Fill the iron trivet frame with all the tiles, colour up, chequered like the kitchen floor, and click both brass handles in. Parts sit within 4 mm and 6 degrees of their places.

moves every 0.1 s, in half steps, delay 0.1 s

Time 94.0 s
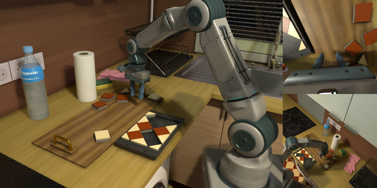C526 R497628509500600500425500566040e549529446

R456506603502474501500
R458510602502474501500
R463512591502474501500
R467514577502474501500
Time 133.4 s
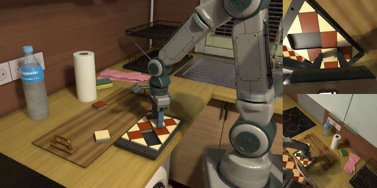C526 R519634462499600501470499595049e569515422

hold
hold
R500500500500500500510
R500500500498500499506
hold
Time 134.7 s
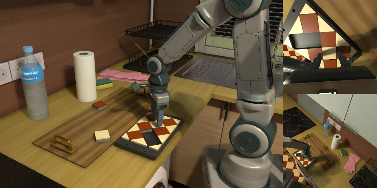C526 R517632463500600500469499595055e569515422

R421488553500484500500
R412492559500482500500
R408494561500480500500
R407498562500480500500
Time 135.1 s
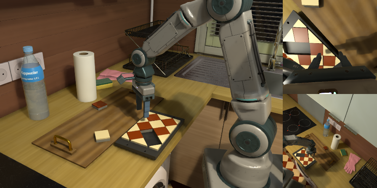C526 R504629472500600500459500591058e558519429

R405500561500482500500
R405502561502482501500
R407502562501482503500
R408504561501482503500
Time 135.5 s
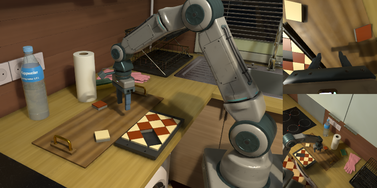C526 R484628484501600500447500585058e544528439

R408508561500482500500
R417510555500480500500
R430512547502482501500
R450510534501484503500
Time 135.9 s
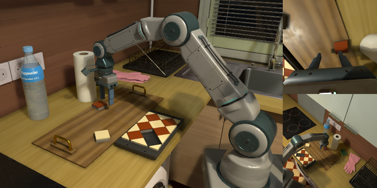C526 R463630498501600500434501575058e530543450

R469510520501486503500
R486506510502492501500
R495502504502496501500
R498500499
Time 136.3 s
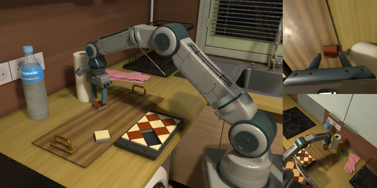C526 R456632503500600500427500569058e525551454

hold
R500502500
R500512500
R500524500
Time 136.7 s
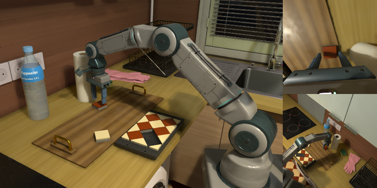C526 R456632503499600501427499568058e525551454

R500526500
R500518500
R500508500
hold
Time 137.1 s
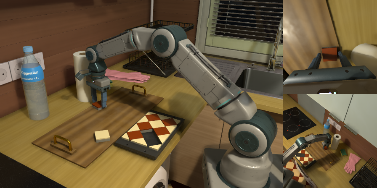C526 R455636503499600501427499568058e525552455

hold
R500500500500500500460
R500500500500500500460
R500500500500500500460
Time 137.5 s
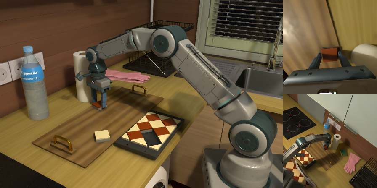C526 R455637503499600501427499568056e525552455

R500500500500500500490
R500500500500500500490
R500500500500500500490
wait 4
R500486500
R502472497
R514464483500504500500
R528466466500510500500
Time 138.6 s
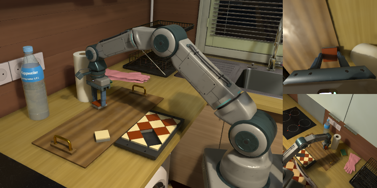C526 R456634503499600501427499568049e525551455

R544470445500514500500
R559474431500516500500
R568480421500516500500
R573486414498516499500
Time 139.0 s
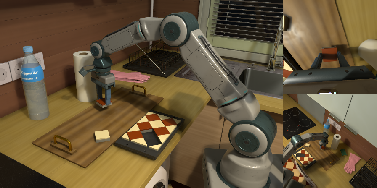C526 R464628493499600501433499575049e533539447

R572490411499516497500
R573492414499516497500
R573494414498516499500
R573496414498516499500
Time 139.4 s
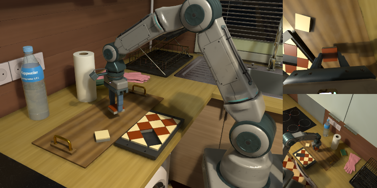C526 R479626475499600501443499582049e545526434

R572500411500516500500
R572502411500516500500
R573504414498516499500
R572506416498516499500
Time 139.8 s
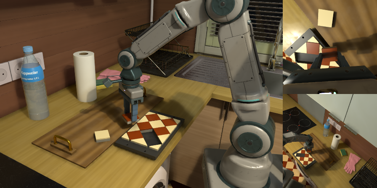C526 R495626457499600501453499588049e559518423

R568510418498516499500
R563512425500516500500
R548514443500516500500
R532514464498514499500
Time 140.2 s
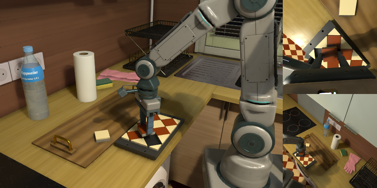C526 R509628440499600501464499593049e573514414

R515510481498510499500
R506506492
hold
hold
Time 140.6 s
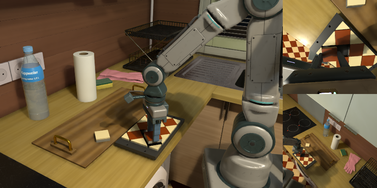C526 R514631435499600500471500596049e576513413

hold
R500500500
R498504499
R498508499
R500510500
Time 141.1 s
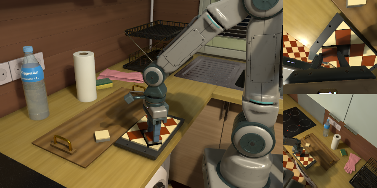C526 R514631434499600500471500596049e575513413

R500510500
R500510500
R500512500
R501510498
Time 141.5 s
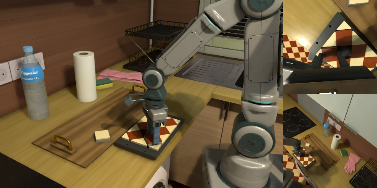C526 R513633434499600500471500596049e573513413

R502506497
hold
hold
R500500500500500500510
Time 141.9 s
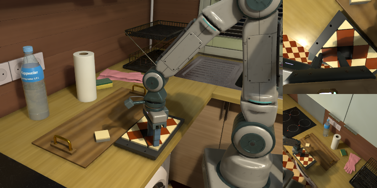C526 R514635434499600500471500596049e572514414

R500500500500500500506
hold
hold
hold
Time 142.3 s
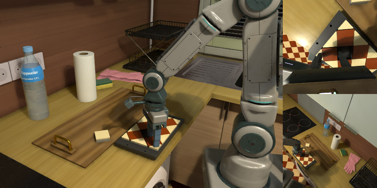C526 R514635434499600500470500596055e572514414

hold
R500490500
R497480501
R479474505
R457476510500500500503
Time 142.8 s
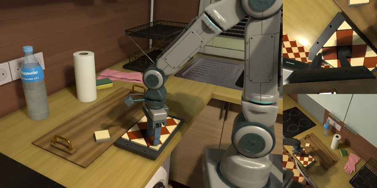C526 R513632434499600500471500596055e574513413

R431482516
R414486519
R403492521
R402498520
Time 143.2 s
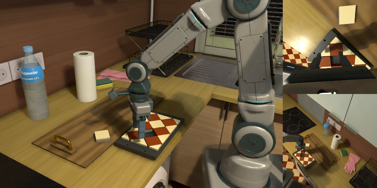C526 R498628437499600500471500596058e566515416

R403502521
R405504522
R413510521500502500500
R426514517
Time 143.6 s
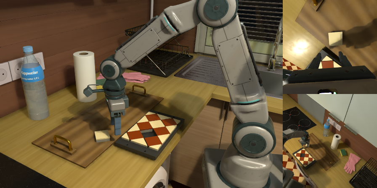C526 R478629442500600500471500596058e550520421

R446514512
R466514508
R483508503
R494502501
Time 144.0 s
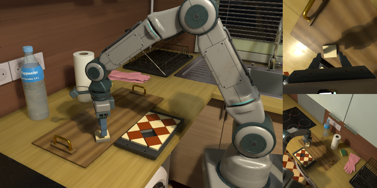C526 R468632444500600500471500596058e540526424

hold
hold
R501514498
R502526497
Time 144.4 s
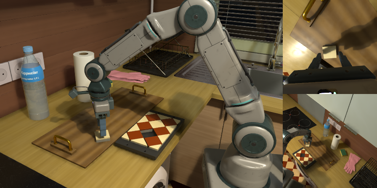C526 R467632444499600500471500596058e539526424

R501528498
R502518501
R502508501
hold
